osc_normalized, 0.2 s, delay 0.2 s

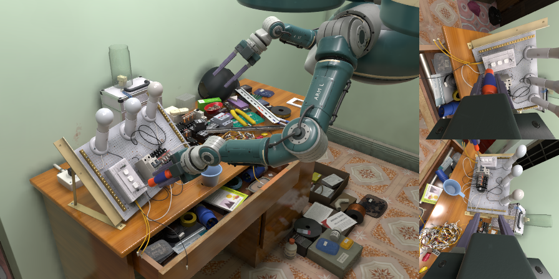R 439 96 431, 43 57 -69, 75 19 63, 42. L 359 459 263, 75 13 -65, 66 -6 75, 25. Camera -317 1025 909, 56 -65 -51, -75 -66 0

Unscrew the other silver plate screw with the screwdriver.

[0.000, 0.000, 0.000, 0.000, 0.000, 0.000, -0.06, 0.002, -0.008, 0.001, -0.526, -0.110, 0.468, 1.00]
